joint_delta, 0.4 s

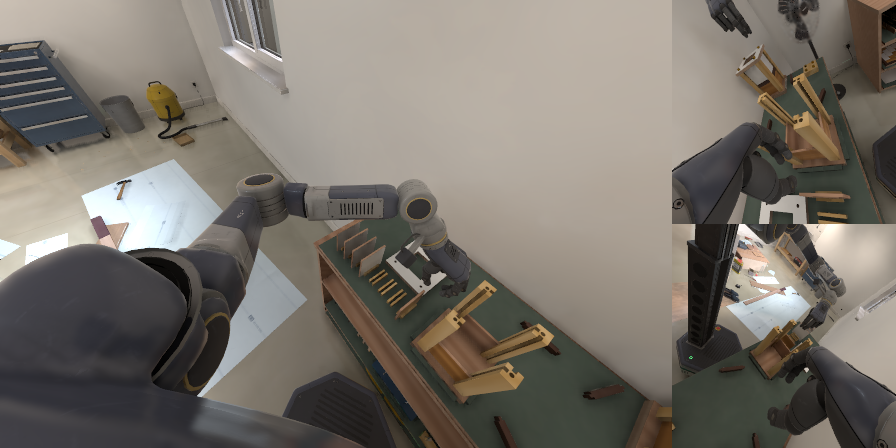R joints 101 97 -82 73 131 -109 -99, 282 -504 387, -1 0 -100, 15 99 0, 44, tips 15 17 124, 24 76 125, 6 76 125, -10 40 66, -21 39 59. L joints 16 74 -84 87 92 -62 -31, 412 -90 256, 0 0 -100, 12 99 0, 23, tips 14 -28 125, 23 -65 126, 7 -66 125, -10 -41 66, -21 -39 59. Torso joints 676. Base. Camera 104 30 754, 59 27 -76, 41 -91 0

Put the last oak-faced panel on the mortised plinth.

R500500500500500500500501t500500500i500500500m500500500r500500500l500500500 L482407468353565445144499t500500500i500500500m500500500r500500500l501500500 B500500500
